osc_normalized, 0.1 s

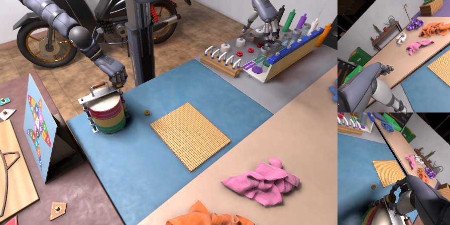R 392 -373 229, 0 0 -100, 78 62 0, 11, tips 8 28 125, 22 63 125, 7 45 69, -10 42 62, -22 41 56. L 630 126 393, 0 0 -100, -100 0 0, 96, tips 15 12 123, 21 -106 124, 4 -106 125, -13 -107 122, -28 -104 102. Base. Camera 1056 -576 818, -53 37 -76, 56 83 1

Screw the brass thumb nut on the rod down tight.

[0.000, 0.000, 0.000, 0.000, 0.000, 0.000, 1.00, 0.000, 0.000, 0.000, 0.000, 0.000, 0.000, 0.000, 0.000, 0.000, 0.000, 0.000, 0.000, 0.000, 0.000, 0.000, 0.000, 0.000, 0.000, 0.000, 0.000, 0.000, -1.00, 0.000, 0.000, 0.000, 0.000, 0.000, 0.000, 0.000, 0.000, 0.000, 0.000, 0.000, 0.000, 0.000, 0.000, 0.000, 0.000, 0.000, 0.000]
